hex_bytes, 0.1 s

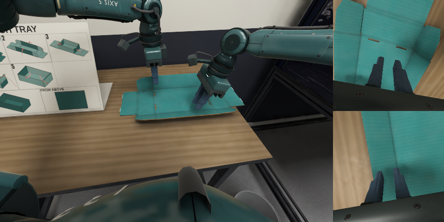R 109 318 349, -32 95 -5, -17 0 99, 20. L -42 274 436, 4 100 -2, -16 3 99, 20. Base. Head 8 46. Camera 1177, 0 72 70, 100 0 0

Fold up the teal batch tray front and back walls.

7DE80285F816801800D1686E8277DE7EC7F1803D25800800800800800
